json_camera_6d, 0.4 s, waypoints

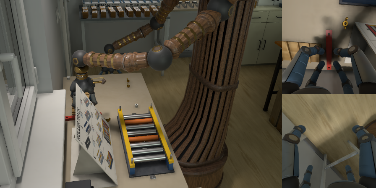R -253 -104 2481, -3 86 51, 35 49 -80, 195, tips 0 -110 179, 109 0 179, 0 109 179, -109 0 179. L -304 69 1622, -3 86 51, 86 28 -42, 50, tips 0 35 178, 35 0 179, 0 -35 179, -35 0 179. Base. Camera 1753, 3 -86 -51
{"right": {"position": [-0.253, -0.104, 2.481], "rotation": [0.935, -0.158, 0.319, 0.355, 0.489, -0.797], "gripper": 0.195, "thumb": [0.000, -0.110, 0.179], "index": [0.109, 0.000, 0.179], "middle": [0.000, 0.109, 0.179], "ring": [-0.109, 0.000, 0.179]}, "left": {"position": [-0.304, 0.069, 1.622], "rotation": [0.508, -0.426, 0.749, 0.861, 0.285, -0.422], "gripper": 0.050, "thumb": [0.000, 0.035, 0.178], "index": [0.035, 0.000, 0.179], "middle": [0.000, -0.035, 0.179], "ring": [-0.035, 0.000, 0.179]}, "base": [0.000, 0.000, 0.000]}

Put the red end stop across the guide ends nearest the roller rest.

{"right": {"position": [-0.253, -0.104, 2.481], "rotation": [0.935, -0.158, 0.319, 0.355, 0.489, -0.797], "gripper": 0.195, "thumb": [0.000, -0.110, 0.179], "index": [0.109, 0.000, 0.179], "middle": [0.000, 0.109, 0.179], "ring": [-0.109, 0.000, 0.179]}, "left": {"position": [-0.305, 0.076, 1.625], "rotation": [0.508, -0.426, 0.749, 0.861, 0.284, -0.422], "gripper": 0.049, "thumb": [0.000, 0.035, 0.178], "index": [0.033, 0.000, 0.178], "middle": [0.000, -0.033, 0.178], "ring": [-0.033, 0.000, 0.178]}, "base": [0.000, 0.000, 0.000]}
